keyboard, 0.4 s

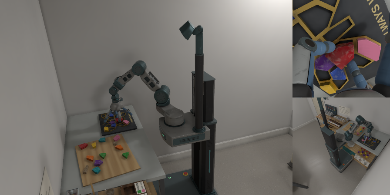R -318 989 1824, 0 100 0, 38 0 -92, 42, tips 0 -30 157, 115 0 145, 0 31 158, -115 0 146. Base. Camera 1042, -3 41 91, 100 8 0

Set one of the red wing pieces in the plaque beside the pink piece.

> f11 x15
